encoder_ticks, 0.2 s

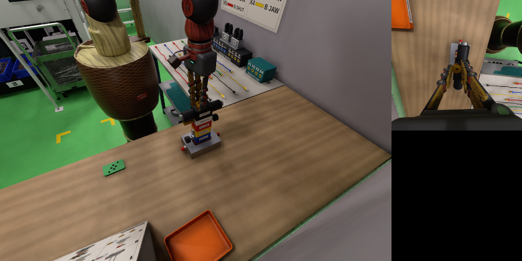R joints -2 15 28 91 0 45 -81, 602 22 271, 0 0 -100, -99 12 0, 23. Torso joints 330. Base. Camera 937 -314 650, -48 46 -74, 69 72 0
2025,2220,2369,3086,2053,2561,1122,23,330,0,0,2048

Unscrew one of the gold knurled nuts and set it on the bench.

2023,2218,2370,3087,2046,2558,800,14,330,0,0,2048
